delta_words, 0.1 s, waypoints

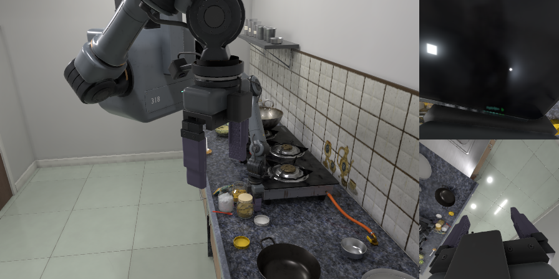R 10 221 432, 0 100 0, -60 0 -80, 94. L 202 888 1305, 1 100 0, 22 0 -97, 62. Base. Camera 903, -1 39 92, 100 2 0

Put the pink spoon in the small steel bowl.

R down 1 L down 1 cw 1 B501500500
